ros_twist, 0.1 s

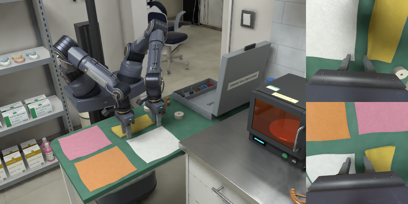R 543 -132 36, 0 0 -100, -100 0 0, 40. L 544 35 37, 0 0 -100, -100 -1 0, 40. Base. Camera 1568 -577 804, -76 44 -48, 54 84 -6

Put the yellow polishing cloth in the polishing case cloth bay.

right_twist: {linear: {x: -0.007, y: 0.004, z: 0.015}, angular: {x: 0.00, y: 0.00, z: 0.00}}
right_gripper: {position: 0.040}
left_twist: {linear: {x: -0.006, y: -0.005, z: 0.010}, angular: {x: 0.00, y: 0.00, z: 0.00}}
left_gripper: {position: 0.040}
cmd_vel: {linear: {x: 0.000, y: 0.000}, angular: {z: 0.00}}
